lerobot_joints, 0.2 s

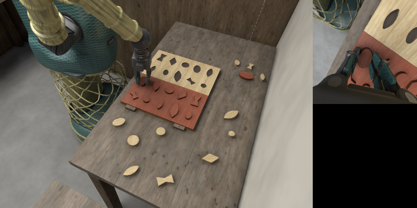R joints 156 21 26 139 -51 -38 134, 474 -131 44, 0 0 -100, 95 31 0, 36. Torso joints 475. Base. Camera 906 -813 852, -29 55 -78, 88 47 0
{"j1.pos": 156.2, "j2.pos": 21.0, "j3.pos": 26.2, "j4.pos": 139.2, "j5.pos": -50.7, "j6.pos": -37.9, "j7.pos": 133.7, "grip.pos": 32, "t1.pos": 475.4, "forward.pos": 0.0, "left.pos": 0.0, "turn_left.pos": 0.0}

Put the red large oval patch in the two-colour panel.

{"j1.pos": 155.4, "j2.pos": 21.0, "j3.pos": 26.0, "j4.pos": 139.3, "j5.pos": -51.9, "j6.pos": -37.4, "j7.pos": 133.3, "grip.pos": 0, "t1.pos": 475.8, "forward.pos": 0.2, "left.pos": 0.0, "turn_left.pos": 0.0}
